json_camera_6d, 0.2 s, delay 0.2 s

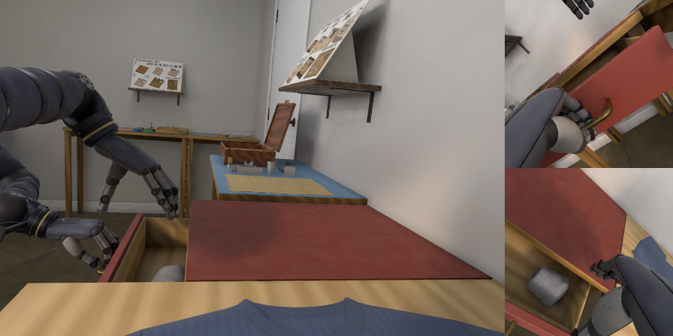R -207 74 595, -8 98 17, 98 5 17, 96, tips 15 -12 123, 21 106 124, 4 106 125, -12 107 122, -28 103 103. L -320 212 711, 42 88 24, -90 44 -6, 0, tips 15 -46 122, 19 -55 124, 4 -55 124, -12 -58 121, -28 -58 109. Base. Camera 1067, 8 -98 -17
{"right": {"position": [-0.207, 0.074, 0.595], "rotation": [-0.157, -0.179, 0.971, 0.984, 0.051, 0.168], "gripper": 0.096, "thumb": [0.015, -0.012, 0.123], "index": [0.021, 0.106, 0.124], "middle": [0.004, 0.106, 0.125], "ring": [-0.012, 0.107, 0.122], "little": [-0.028, 0.103, 0.103]}, "left": {"position": [-0.320, 0.212, 0.711], "rotation": [0.158, 0.194, -0.968, -0.895, 0.442, -0.058], "gripper": 0.000, "thumb": [0.015, -0.046, 0.122], "index": [0.019, -0.055, 0.124], "middle": [0.004, -0.055, 0.124], "ring": [-0.012, -0.058, 0.121], "little": [-0.028, -0.058, 0.109]}, "base": [0.000, 0.000, 0.000]}

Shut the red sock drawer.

{"right": {"position": [-0.208, 0.073, 0.595], "rotation": [-0.157, -0.179, 0.971, 0.984, 0.050, 0.168], "gripper": 0.096, "thumb": [0.015, -0.013, 0.123], "index": [0.021, 0.106, 0.125], "middle": [0.004, 0.107, 0.125], "ring": [-0.012, 0.107, 0.122], "little": [-0.028, 0.104, 0.102]}, "left": {"position": [-0.245, 0.212, 0.723], "rotation": [0.162, 0.182, -0.970, -0.892, 0.448, -0.065], "gripper": 0.000, "thumb": [0.020, -0.074, 0.106], "index": [0.020, -0.041, 0.117], "middle": [0.004, -0.054, 0.123], "ring": [-0.011, -0.055, 0.119], "little": [-0.026, -0.055, 0.108]}, "base": [0.000, 0.000, 0.000]}
